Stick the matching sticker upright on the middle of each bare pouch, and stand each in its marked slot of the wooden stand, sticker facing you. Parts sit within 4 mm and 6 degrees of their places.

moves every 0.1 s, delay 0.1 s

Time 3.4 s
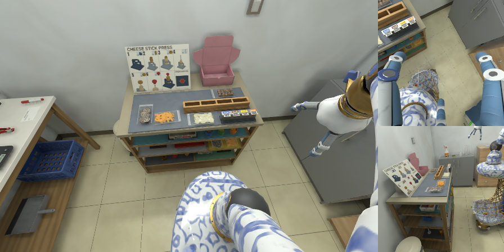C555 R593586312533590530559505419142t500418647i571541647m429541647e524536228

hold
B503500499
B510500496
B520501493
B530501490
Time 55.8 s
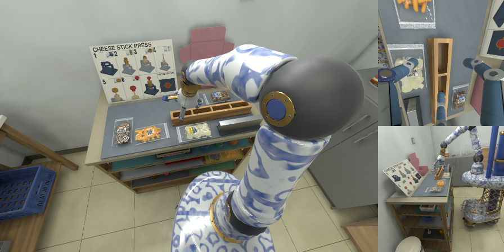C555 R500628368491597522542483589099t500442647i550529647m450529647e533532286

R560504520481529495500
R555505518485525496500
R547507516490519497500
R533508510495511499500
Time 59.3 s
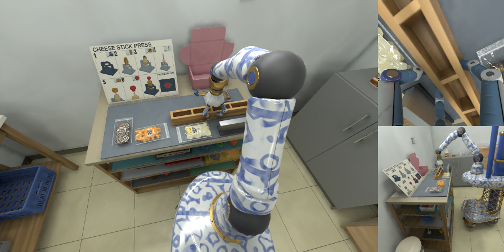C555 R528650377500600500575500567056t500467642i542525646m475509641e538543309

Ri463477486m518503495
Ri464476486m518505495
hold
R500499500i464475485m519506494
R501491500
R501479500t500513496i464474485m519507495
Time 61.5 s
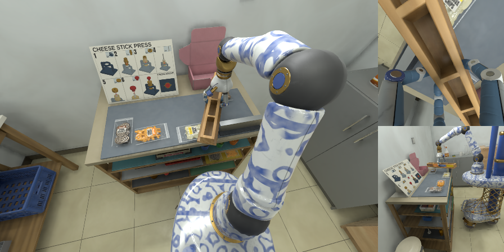C555 R533626376501600500455500590052t500472641i545524647m478506640e544538299

R500498504500468500500i469482491m512510497
R499498504500468500500
R499498504499468501500
R498498503499467500500
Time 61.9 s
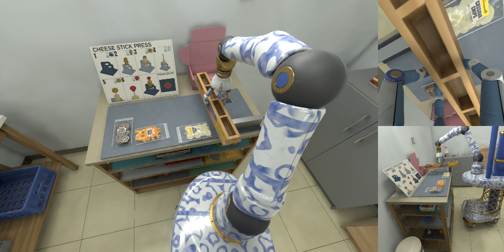C555 R532626378500600501420500560052t500473641i545525647m478506640e546539301

R498498503499467500500
R497498503499468500500t500503499i468481490m513510496
R497498503499468500500
R497498502500468500500
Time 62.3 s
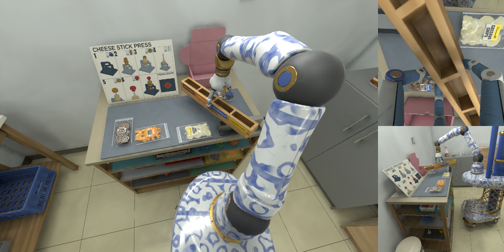C555 R532626379500600500403500523052t500473641i545525647m478507640e548540302

R496498501500468501500t500504499i467481490m514509497e509504504
R496498501499468500500i465480489m515509496
R496498501499467500500
R495498502499468500500t500504498i465480488m516509495
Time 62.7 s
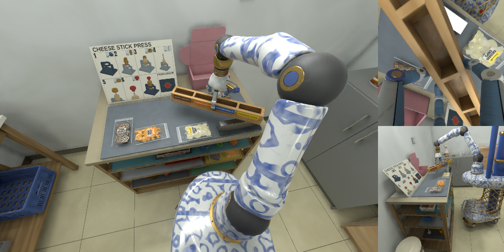C555 R530626380500600501403500476052t500473641i545525647m479507640e551542303

R495499507499469500500
R494502512499470500500
R493511517500478500500
R494521519500487500500
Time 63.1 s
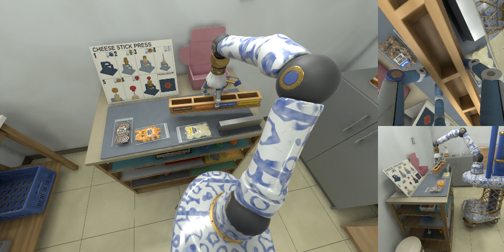C555 R528627383500600500422500437051t500473641i546525647m479507640e553544307

R497529513
R499533505
R500530499500500500500t500503499i463481488
R500526499
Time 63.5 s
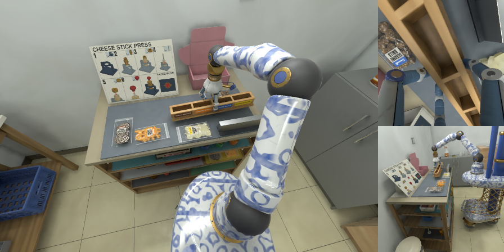C555 R526642388500600500427500431051t500473641i546525647m479508640e554552316

R501519499
R500512499
R500508500t500502499i463481488m516509495
R500506500t500503499i462481488
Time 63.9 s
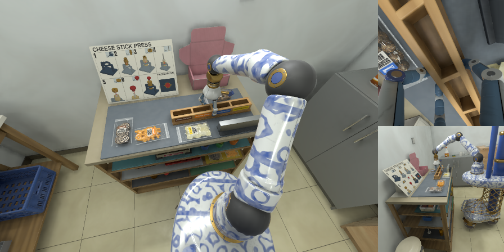C555 R527649388500600500427500431052t500473641i546525647m479508640e555554318

R500503499
hold
Ri462482488
Rt500503499
R500498500
R500498500500500500500
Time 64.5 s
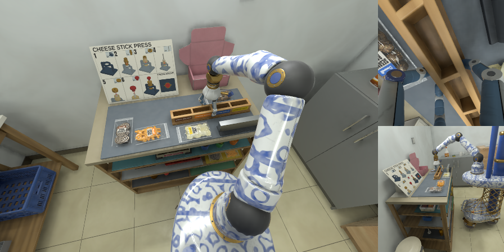C555 R526649388500600500427500431052t500473641i545525647m479508640e555554319

hold
Ri462482488
R500498500500500500500t500502499
hold
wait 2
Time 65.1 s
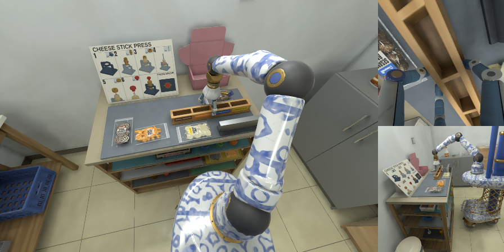C555 R526649388500600500427499431052t500473641i545526647m478508640e555554319

Ri464483489m515506496
R500500499t500501499i482491497m506501498
Rt500500501i500500501m501500500
Rt500499502i501500500m499501500
Rt500499503i501501500m498502500
Rt500498503i501501500m498503500
Rt500497503i502501500m497503500
Rt500484503i507505500m493508496
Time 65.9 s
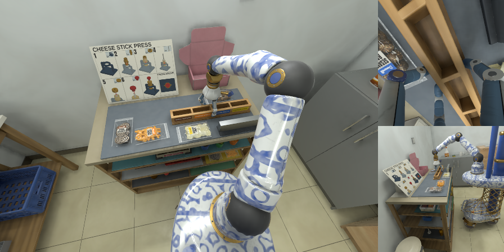C555 R526649388500600499427499431058t500470645i548527647m476508640e555554319

Rt500474502i511507499m486513498
Rt500475501i512507500m482515508
Ri507504500m482513509
Rt500495500i502501500m486509507
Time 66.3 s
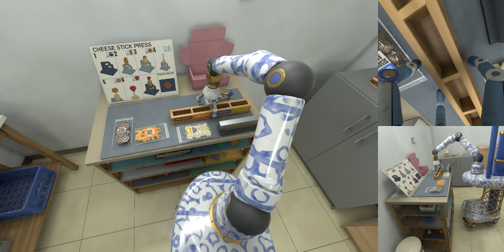C555 R526649388500600499427499431100t500443647i560535647m458524645e555554319

Rt500501500i498499500
Rt500502499i497498499m497502500
Ri496498500
Ri496498500
Ri496498500
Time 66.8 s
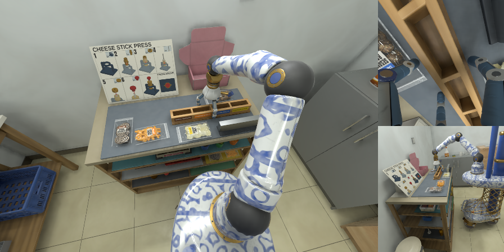C555 R526649388500600499427499431101t500444646i555532647m451528646e555554319

Ri496498500
Ri496497500
Ri496497500
R500496500i496497500
R501489500501500500500
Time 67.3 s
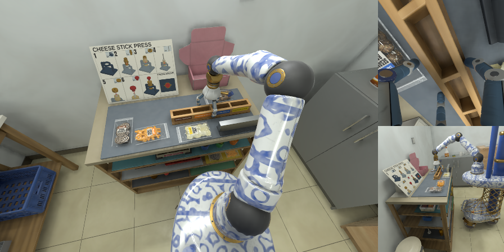C555 R526649388500600499427499431098t500444646i551529647m451528646e555554319

R502479501505502500500i498499500
R503469502511505500500
R505465504518508502500
R506468506527510504500
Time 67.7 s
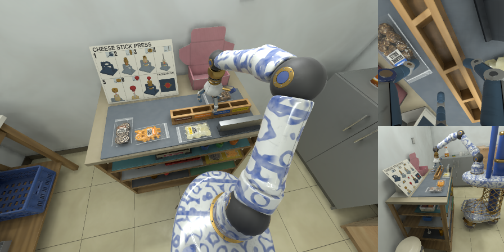C555 R528638390500599514423509437096t500444646i549528647m451528646e554546309

R512474514527515505500
R519477527520520507500
R523485537505522506500
R523495538487521502500
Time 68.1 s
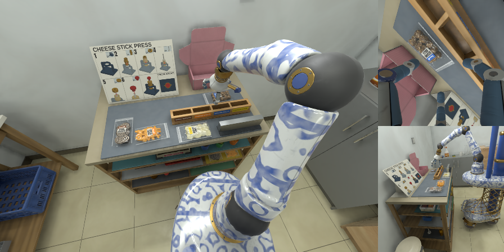C555 R535628400500592540409516463096t500444646i549528647m451528646e552541302

R518503533476518499500
R514507527475513497500
R511508520481509496500
R509508516488506497500
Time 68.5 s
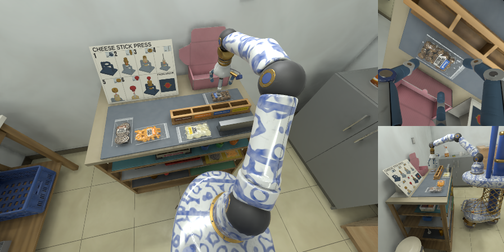C555 R542630410507599508403509478096t500444646i549528647m451528646e550560325

R506506511495503498500
hold
R500500500500500499500
hold
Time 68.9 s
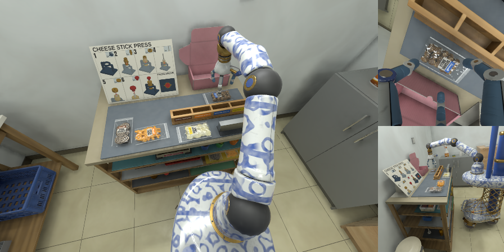C555 R543632413509600503402509480096t500444646i549528647m451528646e548567331

hold
R500500500t500498501i501501501m499501501
Rt500492502i506504501m494504501
Rt500483502i514509502m486508502
Rt500478500i519511500m481511500
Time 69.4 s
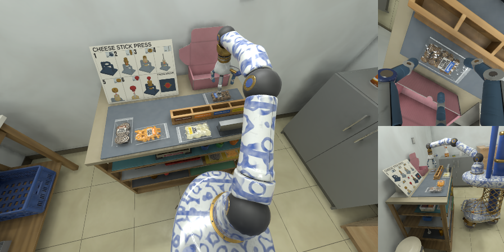C555 R543632413509600503402509480111t500436648i555532648m445532648e548567331

Rt500483499i516509499m484509499
Rt500490498i509505498
Rt500496499
hold
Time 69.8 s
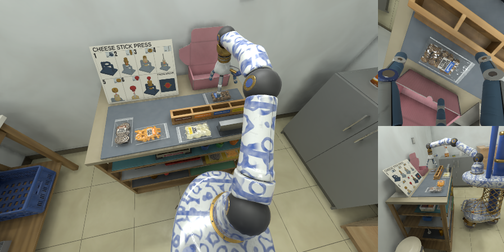C555 R543632413509600503402509480142t500419647i570541647m429541647e548567331

hold
Rt500504500i498499499m501500499
Rt500521506
Rt500524507i498498500m501499499
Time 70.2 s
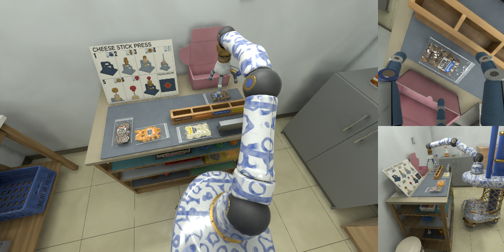C555 R543632413509600503402509480142t500424648i569540646m430540646e548567331

Rt500524505i495497500m503498500
Rt500528502i495497501m504497501
Rt500531498i495497501m505497501
Rt500530495i495497500m505497500
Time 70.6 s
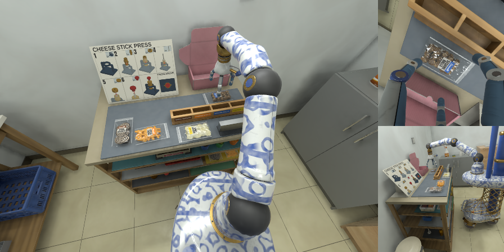C555 R543632413509600503402509480111t500459653i564537647m434538647e548567331

Rt500530491i495497500m504498500
Rt500528488i496498500m504498500
Rt500526485i498499500m504498500
Rt500524482
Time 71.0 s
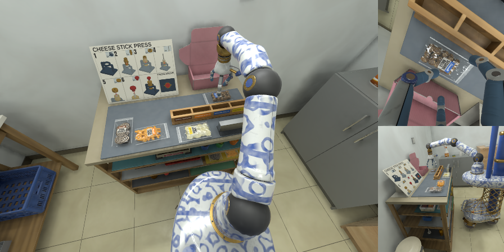C555 R543632413509600503402509480079t500496640i559534647m439535647e548567331

Rt500521480
R500500500t500518482m501499500
R500504501503500501500t500514485
R500509501505500501500t500512488
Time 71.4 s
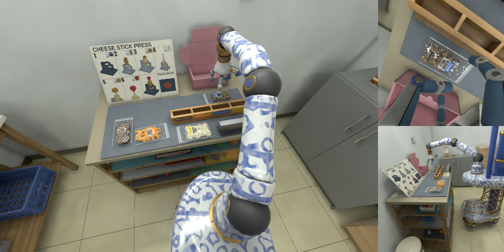C555 R543633413509600504402509480088t500520618i559534647m441534647e549566330

R500512500502500501500t500509490
R500513500498500500500t500505490
R500513501496500500500t500502494
R500510500497500500500t500499497
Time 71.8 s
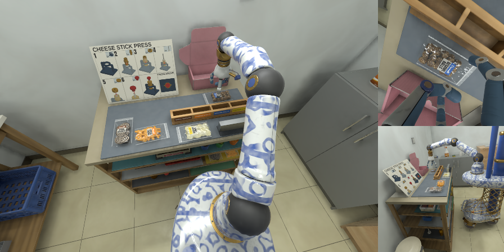C555 R543638414508600503402509480093t500528606i559534647m441534647e549568331

R500505500498500500500t500499498
Rt500499498
R500500500t500500497
Rt500500496
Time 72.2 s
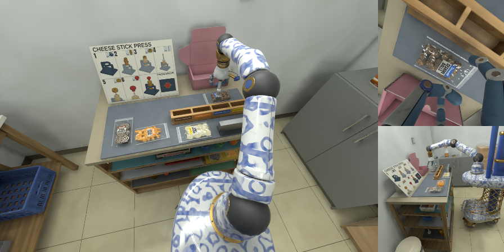C555 R543639414508600502402508480093t500528603i559534647m441534647e549569332

R500502500t500500496
R500509499t500500497
R500517499
R500522499
R500522500t500500501
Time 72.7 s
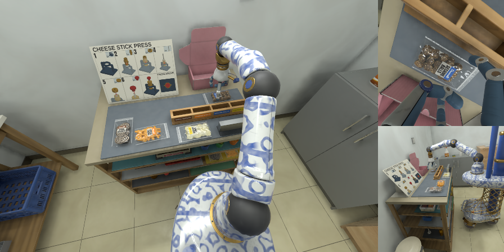C555 R543644413508600502402508480093t500528599i559534647m441534647e549570333

R500520500
R500516500
R500509500t500499498
R500503500t500499497
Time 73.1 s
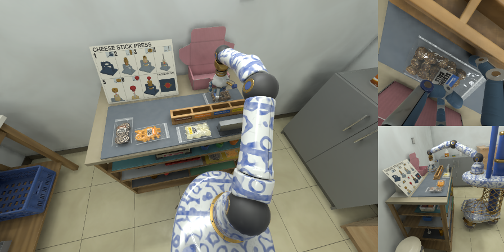C555 R543652413508600502402508480092t500528600i558534647m441534647e550572333

Ri501500499
hold
Ri494496500m508496500
Ri484490501m516491501
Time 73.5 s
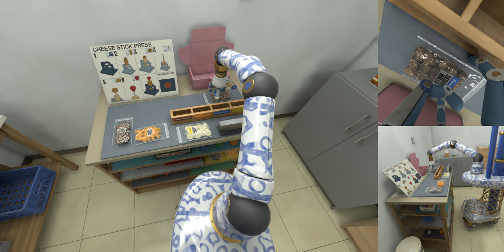C555 R543652413508600502402508480090t500527597i557533646m443533647e550572334

Ri484491501m516491501
Rt500500501i485492500m514492500
Ri491495499m510494499
Rt500501501
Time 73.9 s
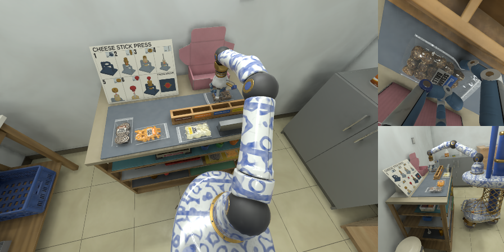C555 R543652413508600502402508480065t500527598i541523647m459524647e550572334

Rt500501502
hold
Rt500501502
Rt500501502
Rt500501502
Rt500500502
Rt500500501
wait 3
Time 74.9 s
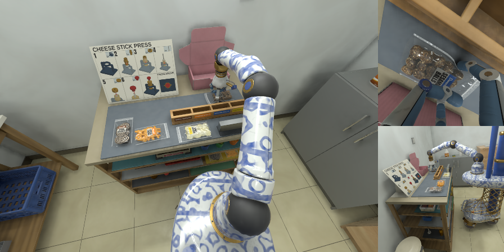C555 R543652413508600502402508480063t500529602i539522647m461522647e550572334

hold
hold
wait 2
R500490499
R500478499
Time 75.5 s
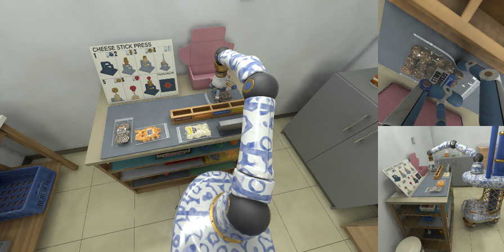C555 R543652413508600502402508480063t500529602i539522646m461522647e550572334

R500466500
R499459500502501500500
R499457499510508502500
R501460497519515505500m501500500
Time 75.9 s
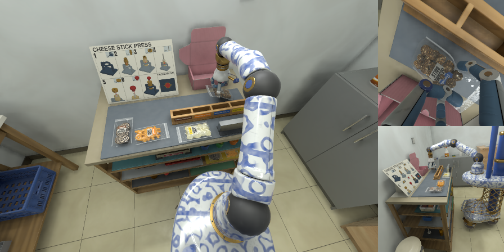C555 R543638413508600504402509482063t500528603i539522647m461522647e549564328

R502465496523520508500
R501469496524522510500
R500470497521524512500
R500470496516526513500
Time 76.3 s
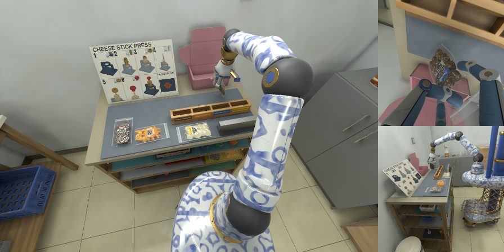C555 R543623413503594534401499513063t500529602i539522647m461522647e551546311

R497472491509529514500
R493476484504530515500
R492487477501530516500
R492498472500530516500
